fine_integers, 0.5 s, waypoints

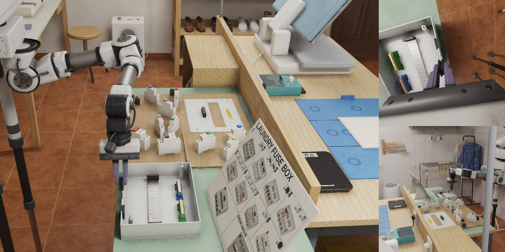R 575 -399 109, 1 -20 -98, -100 1 -1, 12. Base. Camera 641 -1419 881, 11 86 -50, 99 -10 4
57490,-39870,10851,21077,-21231,2255,1215,0,0,0

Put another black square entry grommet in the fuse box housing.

57564,-40071,9462,21104,-21177,2409,14,4,-6,-2
